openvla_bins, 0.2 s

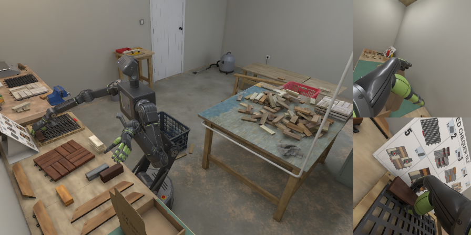R -1093 141 1767, -31 74 60, -72 23 -66, 41, tips 15 19 124, 23 75 125, 6 75 125, -10 43 56, -22 42 51. L -314 174 1049, -65 65 -40, -60 -11 79, 96, tips 15 12 123, 21 -106 124, 4 -106 125, -13 -107 122, -28 -104 102. Base. Camera 1126, 1 -84 -54

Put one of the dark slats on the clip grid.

130 128 129 131 127 130 71 128 128 128 128 128 128 128 128 128 128 128 128 128 128 128 128 128 128 128 128 128 255 128 128 128 128 128 128 128 128 128 128 128 128 128 128 128 128 128 128
